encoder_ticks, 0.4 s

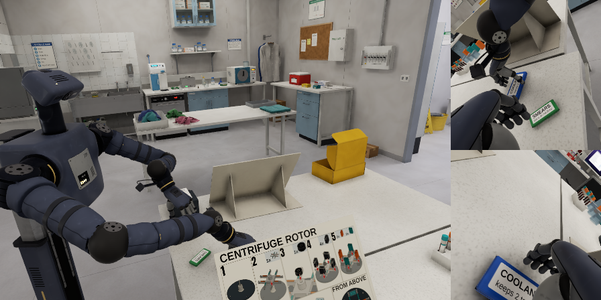R joints 73 25 -94 71 53 -43 42, 677 -92 33, 2 0 -100, 94 33 2, 72, tips 15 3 124, 21 90 125, 4 91 125, -12 91 121, -28 93 108. L joints 52 29 -68 124 33 -83 49, 442 4 123, 3 -1 -100, -85 53 -3, 51, tips 15 -14 125, 21 -80 125, 4 -80 125, -13 -81 121, -27 -83 109. Torso joints 723. Base. Camera 684 -882 726, -6 94 -34, 100 5 -5
2876,2335,982,2851,2649,1563,2527,72,15,3,124,21,90,125,4,91,125,-12,91,121,-28,93,108,2639,2379,1270,3462,2419,1100,2607,51,15,-14,125,21,-80,125,4,-80,125,-13,-81,121,-27,-83,109,723,0,0,2048

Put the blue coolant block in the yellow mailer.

2854,2324,981,2825,2635,1584,2526,73,15,3,124,21,90,125,4,90,125,-12,91,121,-28,93,108,2639,2378,1270,3462,2419,1100,2607,51,15,-14,125,21,-79,125,4,-80,125,-13,-81,121,-28,-83,109,723,0,0,2048
